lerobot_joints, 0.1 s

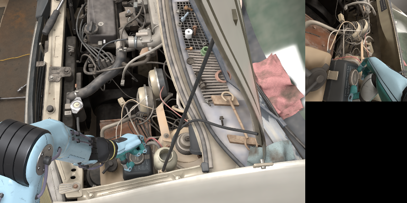R joints -68 38 -1 123 63 -37 -69, 556 396 790, 45 -30 -84, 55 83 0, 27, tips 16 18 107, 16 76 108, 6 44 67, -10 40 60, -21 40 54. Torso joints 549. Camera 578 -93 2007, 3 50 -87, 100 -7 -1
{"j1.pos": -67.9, "j2.pos": 38.4, "j3.pos": -0.6, "j4.pos": 123.3, "j5.pos": 63.2, "j6.pos": -37.0, "j7.pos": -69.2, "grip.pos": 28, "thumb_x.pos": 16.2, "thumb_y.pos": 18.2, "thumb_z.pos": 107.4, "index_x.pos": 16.1, "index_y.pos": 76.3, "index_z.pos": 107.8, "middle_x.pos": 6.2, "middle_y.pos": 43.8, "middle_z.pos": 67.5, "ring_x.pos": -9.7, "ring_y.pos": 40.2, "ring_z.pos": 60.0, "little_x.pos": -21.0, "little_y.pos": 39.7, "little_z.pos": 54.3, "t1.pos": 549.3}

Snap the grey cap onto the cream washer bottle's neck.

{"j1.pos": -68.0, "j2.pos": 38.2, "j3.pos": -0.7, "j4.pos": 123.2, "j5.pos": 63.9, "j6.pos": -36.9, "j7.pos": -69.7, "grip.pos": 13, "thumb_x.pos": 17.1, "thumb_y.pos": 30.7, "thumb_z.pos": 103.3, "index_x.pos": 18.1, "index_y.pos": 63.0, "index_z.pos": 103.6, "middle_x.pos": 6.1, "middle_y.pos": 43.7, "middle_z.pos": 64.9, "ring_x.pos": -9.7, "ring_y.pos": 41.2, "ring_z.pos": 57.6, "little_x.pos": -20.8, "little_y.pos": 39.6, "little_z.pos": 52.7, "t1.pos": 549.3}
